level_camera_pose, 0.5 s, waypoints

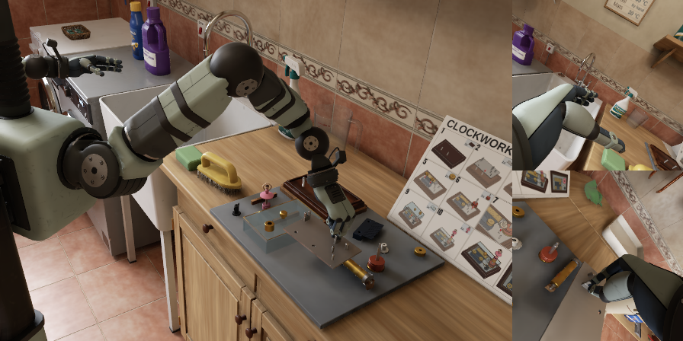R 192 643 830, 0 100 2, 53 1 -85, 0, tips 9 34 103, 15 42 105, 5 38 53, -9 36 46. L -409 489 1389, 95 15 -27, -27 0 -96, 81, tips 13 10 103, 18 -89 104, 3 -89 105, -11 -90 102. Base. Camera 761, 2 51 86, 100 -3 0
R548661458500600502553501415000t500500500i500500500m500500500r500500500 L398622597595515473473500404081t500500500i500500500m500500500r500500500 B500500500

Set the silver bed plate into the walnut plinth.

R552657486500600502553501415000t507526486i505473483 L398623598595515473473499404081
